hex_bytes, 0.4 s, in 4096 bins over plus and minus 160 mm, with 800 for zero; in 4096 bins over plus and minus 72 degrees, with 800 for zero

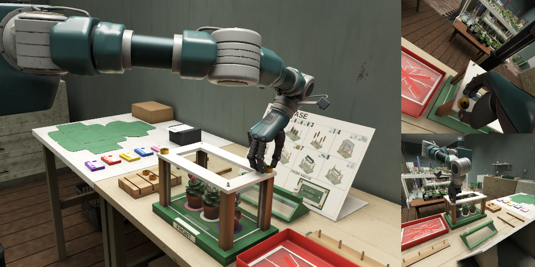R 175 352 840, 0 100 1, -82 1 -57, 32, tips 15 23 124, 24 70 125, 7 70 125, -10 40 60, -22 40 54. Base. Camera 565, 0 30 95, 100 -1 0

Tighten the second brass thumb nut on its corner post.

8047F47FD8077FA281AD380180F8008008008008008008008017FE8127FB80081E800800800
